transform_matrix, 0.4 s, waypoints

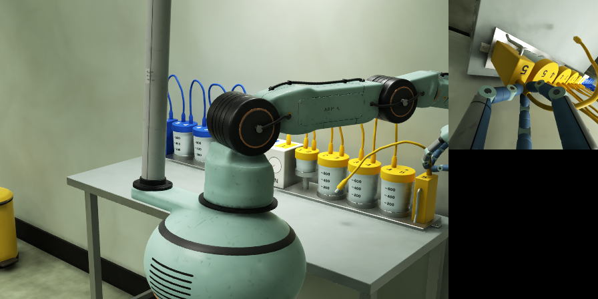R 652 -127 167, -3 56 -83, 8 82 56, 7, tips 0 -8 142, 11 8 146, -9 9 145. Base. Camera -970 -802 676, 72 64 -27, 67 -75 0
matrix: -0.996 0.083 -0.027 0.652 0.053 0.824 0.564 -0.127 0.069 0.561 -0.825 0.167; gripper: 0.007; thumb: 0.000 -0.008 0.142; index: 0.011 0.008 0.146; middle: -0.009 0.009 0.145
base: 0.000 0.000 0.000

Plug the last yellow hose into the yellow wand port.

matrix: -0.996 0.087 -0.035 0.652 0.052 0.825 0.563 -0.125 0.078 0.559 -0.826 0.152; gripper: 0.044; thumb: 0.000 0.019 0.121; index: -0.031 -0.018 0.100; middle: 0.031 -0.018 0.100
